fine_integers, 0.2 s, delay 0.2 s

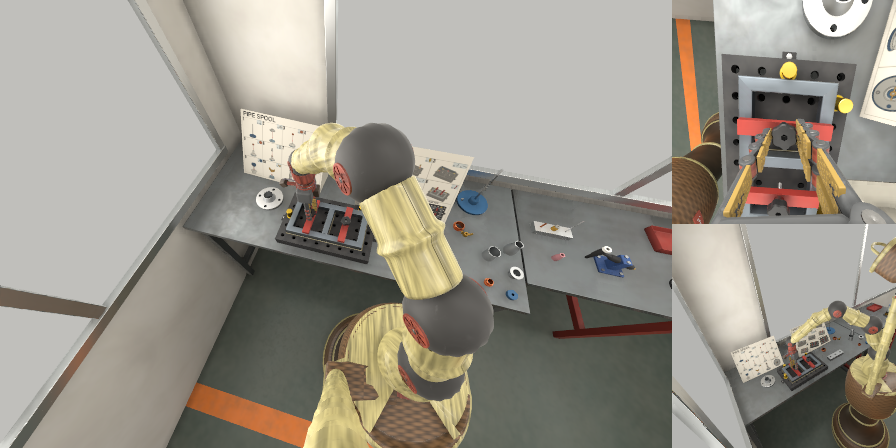R 530 337 109, -1 0 -100, 100 -7 -1, 39. Base. Camera 41 200 891, 49 3 -87, 7 -100 0
53023,33746,10941,-22919,-21406,102,3923,0,0,0

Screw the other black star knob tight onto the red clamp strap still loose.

53198,33760,10921,-28802,-12576,166,5240,0,-12,0
